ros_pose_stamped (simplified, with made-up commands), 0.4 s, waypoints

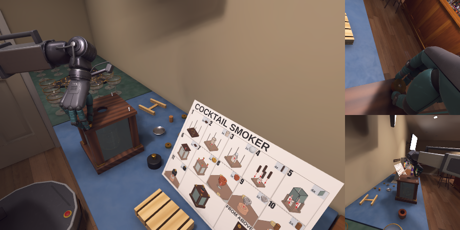R 307 -588 1078, 1 -1 -100, -87 -50 0, 20, tips 15 29 121, 24 65 123, 6 64 122, -8 28 66, -17 31 57. Base. Camera 71 -1134 1457, 64 52 -56, 61 -79 -2
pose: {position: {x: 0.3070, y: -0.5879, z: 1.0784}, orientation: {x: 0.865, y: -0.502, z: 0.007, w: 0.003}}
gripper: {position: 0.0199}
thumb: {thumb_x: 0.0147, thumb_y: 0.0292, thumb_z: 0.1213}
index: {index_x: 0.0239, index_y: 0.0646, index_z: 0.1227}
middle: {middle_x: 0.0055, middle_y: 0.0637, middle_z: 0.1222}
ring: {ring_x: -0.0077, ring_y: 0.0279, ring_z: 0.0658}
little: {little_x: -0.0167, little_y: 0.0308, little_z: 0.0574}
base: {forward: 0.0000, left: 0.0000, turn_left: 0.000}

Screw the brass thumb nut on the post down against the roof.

pose: {position: {x: 0.3066, y: -0.5880, z: 1.0807}, orientation: {x: 0.753, y: -0.658, z: 0.003, w: 0.005}}
gripper: {position: 0.0054}
thumb: {thumb_x: 0.0172, thumb_y: 0.0441, thumb_z: 0.1159}
index: {index_x: 0.0227, index_y: 0.0561, index_z: 0.1205}
middle: {middle_x: 0.0054, middle_y: 0.0567, middle_z: 0.1198}
ring: {ring_x: -0.0082, ring_y: 0.0285, ring_z: 0.0635}
little: {little_x: -0.0163, little_y: 0.0310, little_z: 0.0581}
base: {forward: 0.0001, left: 0.0001, turn_left: 0.000}
